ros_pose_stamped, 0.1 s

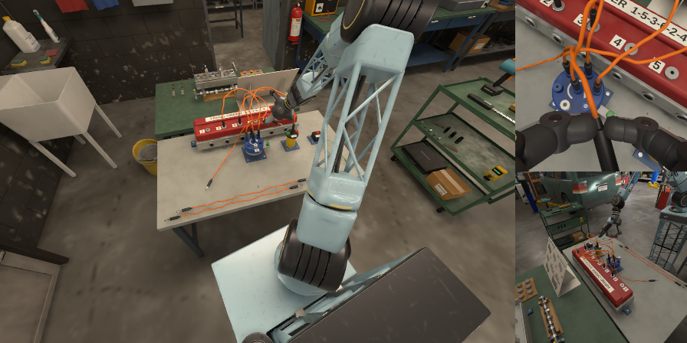R 726 -268 286, 55 20 -81, 35 -94 1, 5, tips 0 -16 158, 30 94 176, 0 12 159, -30 107 171. Base. Camera 5 170 974, 53 -27 -81, -45 -89 0
pose: {position: {x: 0.7261, y: -0.2679, z: 0.2862}, orientation: {x: -0.937, y: -0.172, z: -0.301, w: 0.049}}
gripper: {position: 0.0046}
thumb: {thumb_x: 0.0000, thumb_y: -0.0155, thumb_z: 0.1583}
index: {index_x: 0.0303, index_y: 0.0945, index_z: 0.1761}
middle: {middle_x: 0.0000, middle_y: 0.0124, middle_z: 0.1591}
ring: {ring_x: -0.0303, ring_y: 0.1073, ring_z: 0.1708}
base: {forward: 0.0000, left: 0.0000, turn_left: 0.000}

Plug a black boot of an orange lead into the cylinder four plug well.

pose: {position: {x: 0.7014, y: -0.2658, z: 0.2732}, orientation: {x: -0.948, y: -0.196, z: -0.246, w: 0.040}}
gripper: {position: 0.0000}
thumb: {thumb_x: 0.0000, thumb_y: 0.0041, thumb_z: 0.1444}
index: {index_x: 0.0303, index_y: 0.0946, index_z: 0.1760}
middle: {middle_x: 0.0000, middle_y: -0.0169, middle_z: 0.1381}
ring: {ring_x: -0.0303, ring_y: 0.1068, ring_z: 0.1707}
